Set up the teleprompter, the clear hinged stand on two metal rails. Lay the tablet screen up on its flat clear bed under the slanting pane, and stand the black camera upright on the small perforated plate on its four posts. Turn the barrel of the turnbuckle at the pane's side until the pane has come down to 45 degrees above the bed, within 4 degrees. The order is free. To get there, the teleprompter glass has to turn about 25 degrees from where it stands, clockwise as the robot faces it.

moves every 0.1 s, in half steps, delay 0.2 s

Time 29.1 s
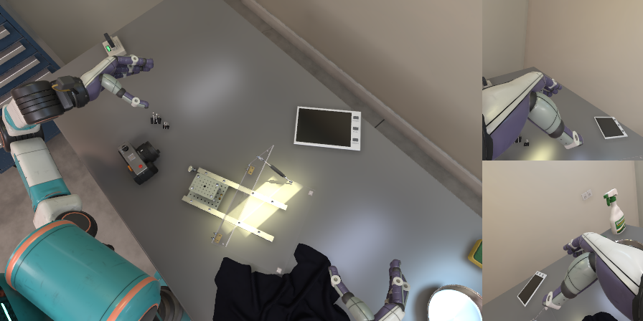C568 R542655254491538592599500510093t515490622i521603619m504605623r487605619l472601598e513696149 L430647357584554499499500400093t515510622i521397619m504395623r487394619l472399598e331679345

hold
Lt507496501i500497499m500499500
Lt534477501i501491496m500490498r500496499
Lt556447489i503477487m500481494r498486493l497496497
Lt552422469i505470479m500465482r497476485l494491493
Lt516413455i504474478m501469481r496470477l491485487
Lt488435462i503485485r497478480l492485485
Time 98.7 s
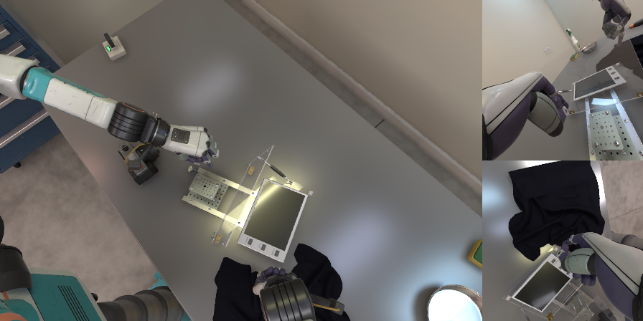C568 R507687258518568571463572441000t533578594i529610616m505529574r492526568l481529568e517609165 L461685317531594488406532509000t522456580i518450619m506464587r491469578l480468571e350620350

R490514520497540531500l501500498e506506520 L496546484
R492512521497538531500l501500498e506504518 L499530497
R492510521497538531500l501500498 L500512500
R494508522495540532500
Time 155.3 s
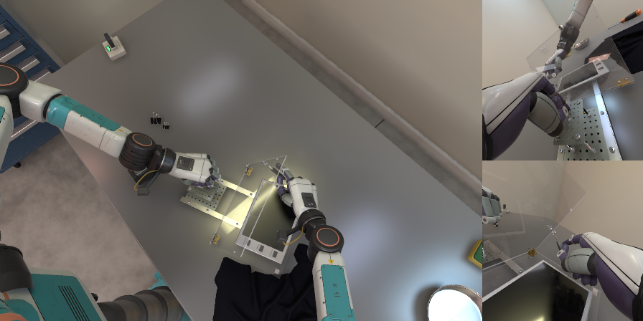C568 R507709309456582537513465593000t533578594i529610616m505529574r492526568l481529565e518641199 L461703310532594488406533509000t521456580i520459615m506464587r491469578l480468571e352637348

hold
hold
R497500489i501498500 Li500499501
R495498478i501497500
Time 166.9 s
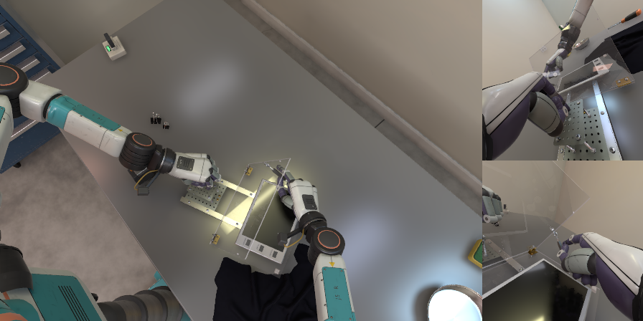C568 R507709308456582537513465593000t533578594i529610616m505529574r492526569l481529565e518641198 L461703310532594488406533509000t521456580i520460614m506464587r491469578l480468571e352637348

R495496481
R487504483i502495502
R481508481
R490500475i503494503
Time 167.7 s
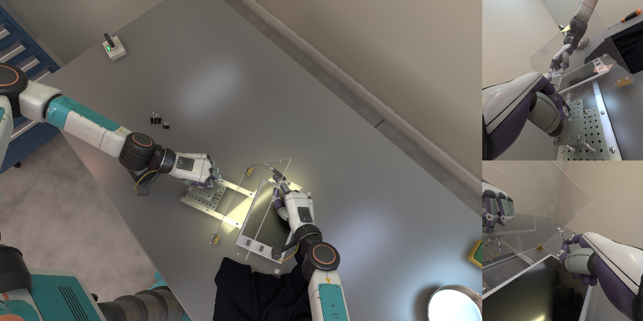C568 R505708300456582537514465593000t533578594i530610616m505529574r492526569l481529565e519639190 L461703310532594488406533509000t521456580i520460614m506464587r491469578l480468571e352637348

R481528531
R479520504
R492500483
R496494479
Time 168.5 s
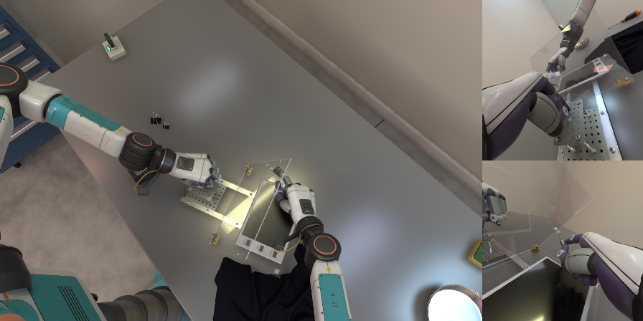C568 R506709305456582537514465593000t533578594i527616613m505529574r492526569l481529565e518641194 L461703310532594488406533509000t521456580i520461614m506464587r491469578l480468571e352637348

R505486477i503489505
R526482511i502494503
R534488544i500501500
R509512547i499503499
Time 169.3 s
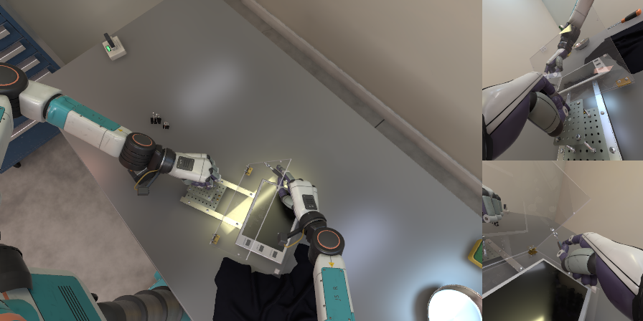C568 R507709308456582537513465593000t533578594i529610616m505529574r492526569l481529565e518642198 L461703310532594488406533509000t521456580i520460614m506464587r491469578l480468571e352637348

R495496481
R488502481i502496502
R481508481i502494503
R490498475i503493503
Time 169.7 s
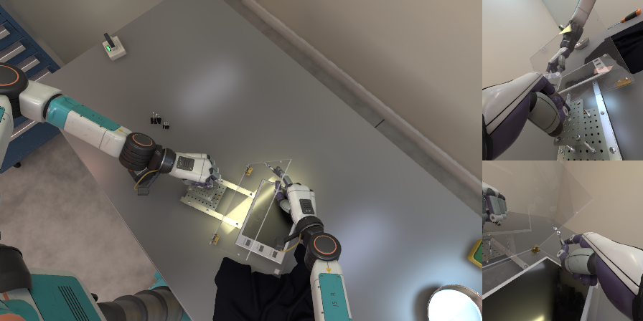C568 R506709305456582537514465593000t533578594i527616613m505529574r492526569l481529565e518641194 L461703310532594488406533509000t521456580i520461614m506464587r491469578l480468571e352637348

R503486476i503491504
R526482511i501493503
R537488544i500499501 Li500499501
R509512547i499501500
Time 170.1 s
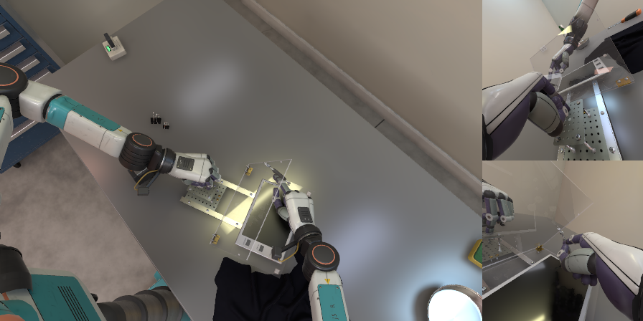C568 R505708300456582537514465593000t533578594i530611615m505529574r492526569l481529565e519640189 L461703310532594488406533509000t521456580i520460614m506464587r491469578l480468571e352637348

R478528531
R479518504
R494502487
R500496488i501501499 Li499498501
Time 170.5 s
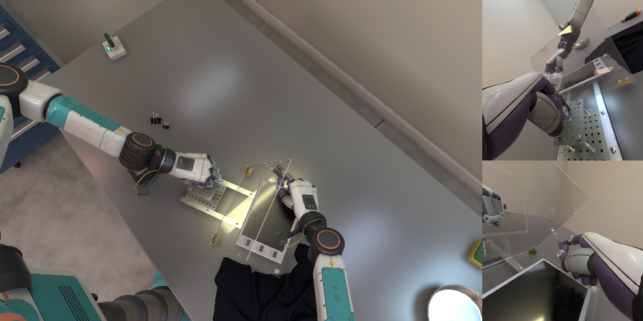C568 R507709308456582537513465593000t533578594i529610616m505529574r492526569l481529565e518641198 L461703310532594488406533509000t521456580i520461614m506464587r491469578l480468571e352637348

R499498495 Li499497501
Ri502498501 Li499497502
Ri501495502 Li499497502
hold
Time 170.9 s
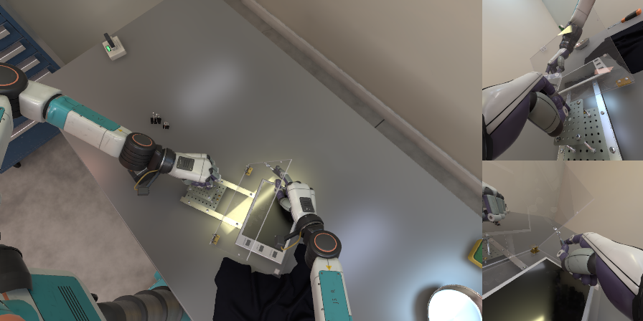C568 R507709306456582537513465593000t533578594i528614614m505529574r492526569l481529565e518641196 L461703310532594488406533509000t521456580i520461614m506464587r491469578l480468571e352637348

R498500492i502495502
R493500484i502493502
R485506482i502493503 Li499496502
R481508481i502492503
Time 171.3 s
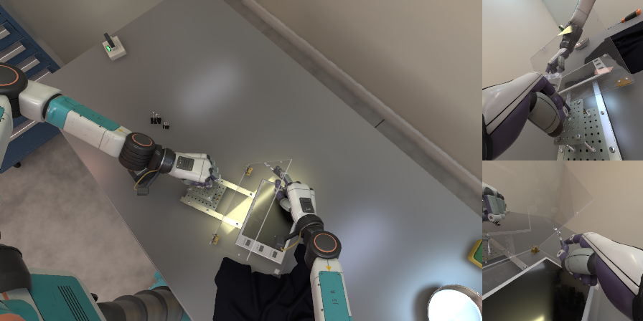C568 R507709306456582537514465593000t533578594i528614614m505529574r492526569l481529565e518641195 L461703310532594488406533509000t521456580i520461615m506464587r491469578l480468571e352637348

R489500477i503489505 Li499495502
R504488479i503487506 Li498494502
R526484511i501494503 Li498493503
R535488542i499502499
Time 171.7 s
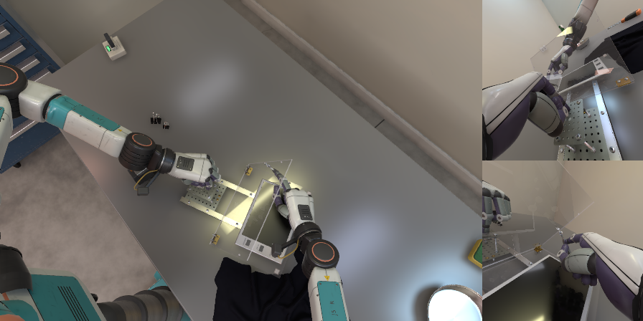C568 R505709301456581538514465593000t533578594i529612615m505529574r492526569l481529565e518641190 L461703310532594488406533509000t521456580i520461615m506464587r491469578l480468571e352637348

R509510547i499505498
R481528531i499504498 Li498494503
R479520504
R493502484 Li498495503
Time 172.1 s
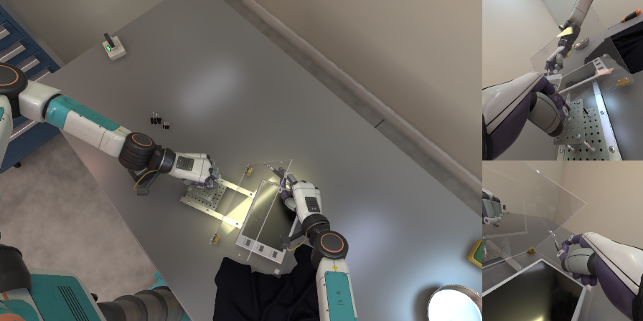C568 R510707306456582537513465593000t533578594i530607617m505529574r492526569l481529565e518640197 L461703310532594488406533509000t521456580i520460614m506464587r491469578l480468571e352637348

R496494479
R494496480i501498501
R488504481i502497502 Li498495502
R483508482 Li499495502
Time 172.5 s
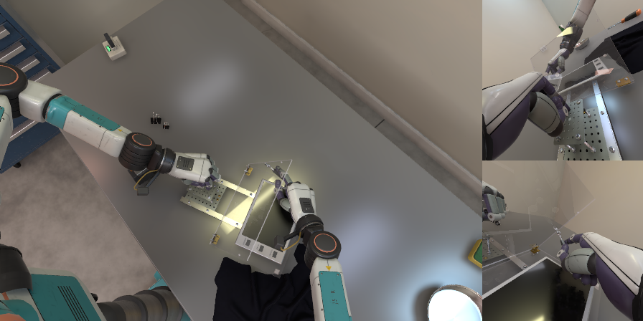C568 R506709306456582537514465593000t533578594i528615613m505529574r492526569l481529565e518641195 L461703310532594488406533509000t521456580i520461615m506464587r491469578l480468571e352637348

R491500476i503493504 Li498494502
R505488477i503489505 Li498492503
R526482511i501491504
R534488544i500497501
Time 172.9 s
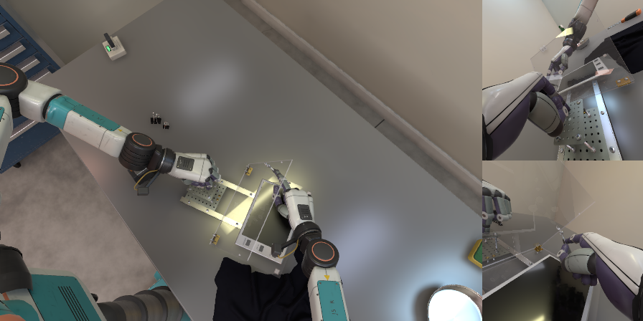C568 R505709301456582538514465593000t533578594i529616613m505529574r492526569l481529565e518641190 L461703310532594488406533509000t521456580i520460614m506464587r491469578l480468571e352637348

R510512546i499501500
R481528531
R479518504 Li498494504
R491500485 Li498494503
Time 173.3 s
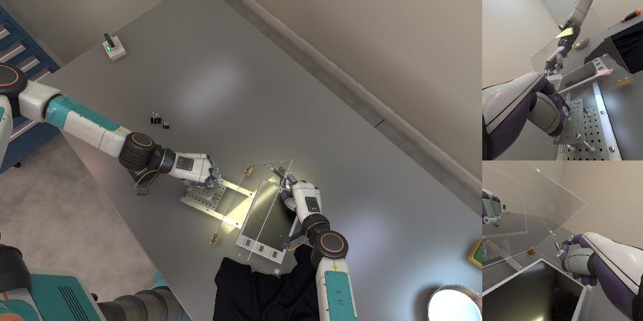C568 R510707306456582537513465593000t533578594i530608617m505529574r492526569l481529565e518640197 L460703310532594488406533509000t521456580i520459614m506464587r491469578l480468571e352637348

R496494479i501498500 Li499495503
R496498479
R488506481i502494502 Li498494503
R481508481i503495502
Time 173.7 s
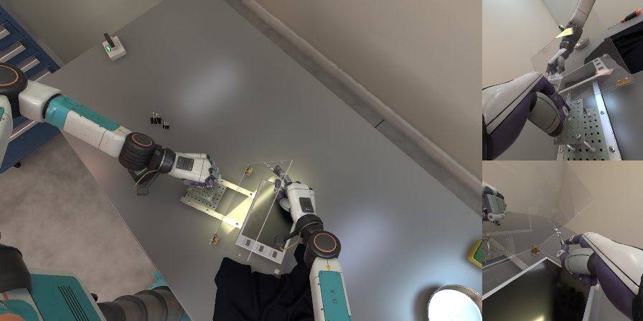C568 R506709306456582537514465593000t533578594i527615614m505529574r492526569l481529565e518641195 L461703310532594488406533509000t521456580i520460614m506464587r491469578l480468571e352637348

R490498475i503490505
R503488476i503488506
R525484508i502492503 Li498493503
R537488544i499500500
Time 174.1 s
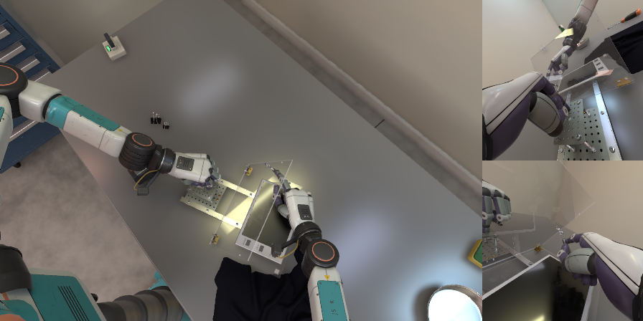C568 R505709302456582538515465592000t533578594i527618611m505529574r492526569l481529565e518641190 L461703310532594488406533509000t521456580i520460614m506464587r491469578l480468571e352637348

R510510548i499503499
R480528532
R479520504
R492502483
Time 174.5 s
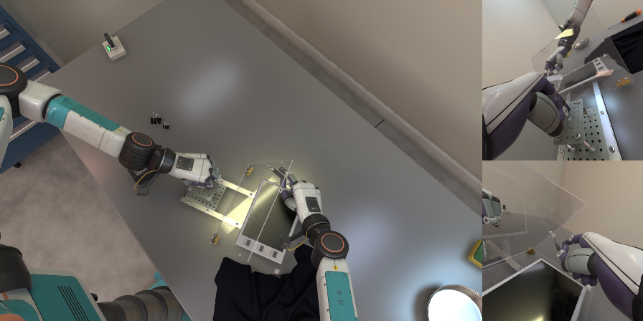C568 R510707306456582537513465593000t533578594i529608616m505529574r492526569l481529565e518640197 L461703310532594488406533509000t521456580i520460614m506464587r491469578l480468571e352637348

R497494477
R495496481 Li498494503
R487504483i502495502
R481508481i503494503
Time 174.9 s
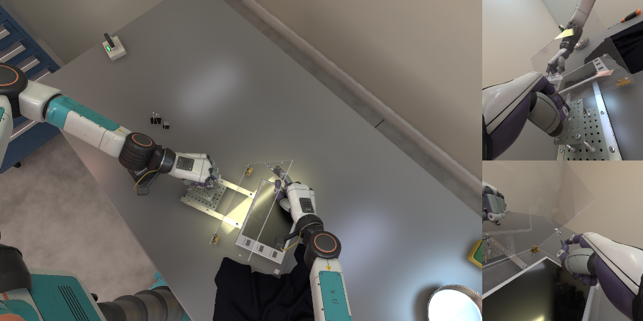C568 R506709306456582537514465593000t533578594i527615614m505529574r492526569l481529565e518641195 L461703310532594488406533509000t521456580i520460614m506464587r491469578l480468571e352637348

R490500475i503493503
R503488476 Li498494503
R525484508i502491504
R537488544i500498501
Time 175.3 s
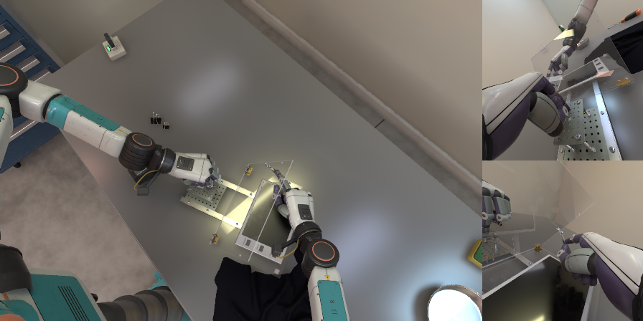C568 R505709301456582538514465593000t533578594i528615614m505529574r492526569l481529565e518641191 L461703310532594488406533509000t521456580i520460614m506464587r491469578l480468571e352637348

R510510548i499500500
R481528531i499502499
R479520504
R491502485
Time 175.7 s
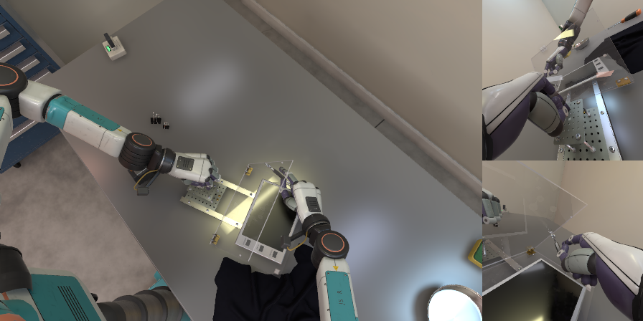C568 R510707306456582537513465593000t533578594i530608617m505529574r492526569l481529565e518640197 L461703310532594488406533509000t521456580i520460614m506464587r491469578l480468571e352637348

R496496479
R494496480 Li499495503
R486504480
R482508480i503495503
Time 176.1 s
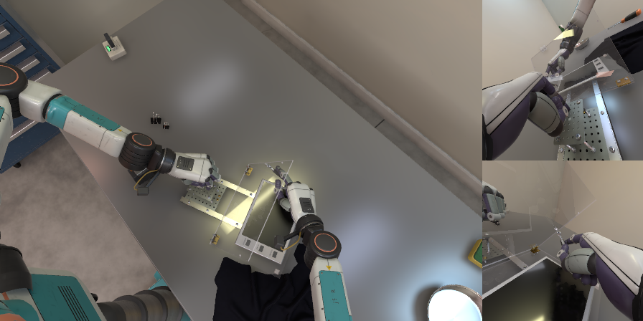C568 R507709306456582537514465593000t533578594i527615613m505529574r492526569l481529565e518641196 L461703310532594488406533509000t521456580i520460614m506464587r491469578l480468571e352637348

R490500475i503493503
R505488477i503490505
R527484509i502491503 Li498494502
R537488544i500498501 Li498494502
